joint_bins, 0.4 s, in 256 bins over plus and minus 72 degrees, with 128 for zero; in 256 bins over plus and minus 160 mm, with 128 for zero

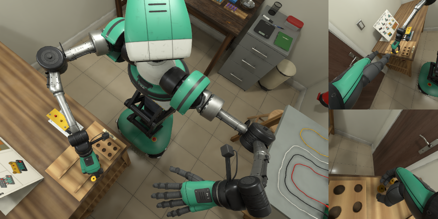R joints 100 22 -112 90 -94 33 -168, 507 65 878, 0 0 -100, 50 87 -1, 33, tips 15 23 124, 24 71 125, 6 70 125, -10 40 66, -21 39 60. L joints 52 96 -7 102 124 -99 -12, 342 387 1222, -17 -9 -98, -79 61 8, 49, tips 69 -87 87, 34 -146 93, 6 -157 98, -23 -147 95, -49 -123 82. Torso joints 261. Base. Camera 439 268 1798, -39 -15 -91, -62 77 14

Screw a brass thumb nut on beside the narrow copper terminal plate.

128 128 128 128 128 128 128 63 128 133 128 128 125 128 128 124 128 128 128 128 128 128 128 128 128 128 128 128 128 128 131 128 128 128 128 128 128 128 128 128 128 128 128 128 128 128 128 128 128 128
